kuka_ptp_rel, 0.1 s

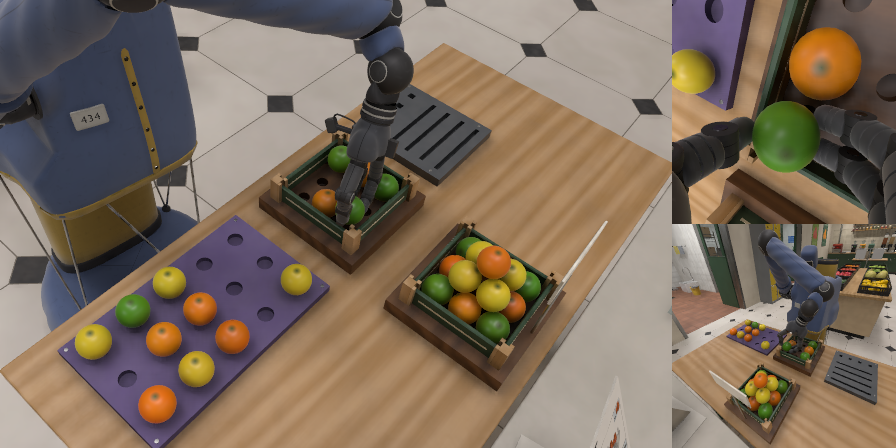R joints 137 -15 -114 92 -80 39 71, 631 208 77, 16 -37 -91, -35 84 -41, 45, tips 0 -34 176, 15 33 178, -15 34 178. Torso joints 390. Base. Camera 1122 -370 945, -43 47 -77, 67 74 8

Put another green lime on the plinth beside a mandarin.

PTP_REL {A1 0.12, A2 -0.24, A3 -0.59, A4 0.34, A5 1.07, A6 0.07, A7 0.70}
GRIP(30.0)
SET_torso({t1 1.8})
